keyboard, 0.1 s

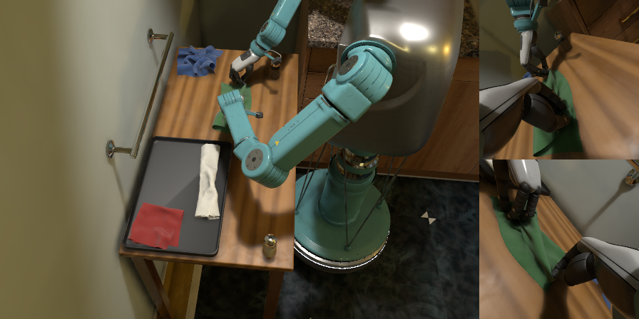R 10 1083 1145, 1 100 0, -99 1 -17, 0, tips 9 53 119, 19 42 121, 2 58 126. L -8 1090 972, 0 100 2, -1 2 -100, 11, tips 15 -34 124, 21 -60 125, 4 -60 125. Base. Camera 1107, 0 81 59, 100 0 0

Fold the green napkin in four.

L> s1 z11 thumb 0 6 0 index 0 -5 0 middle 0 -6 0
